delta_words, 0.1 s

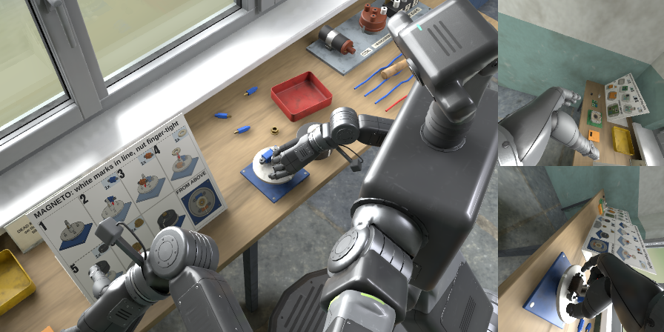R 73 1168 828, -37 83 42, -74 0 -67, 48, tips 16 4 124, 15 90 125, 6 43 75, -10 40 66, -21 39 59. L -274 775 293, -66 65 38, 38 -14 91, 96, tips 15 12 123, 21 -106 124, 4 -106 125, -13 -107 122, -28 -104 102. Base. Camera 1237, -1 81 58, 100 2 0

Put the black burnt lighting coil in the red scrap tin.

R down 4 tipaway 0 open 1t500500500i500500500m500500500r500500500l500500501 L right 0 tipaway 0 B500500500
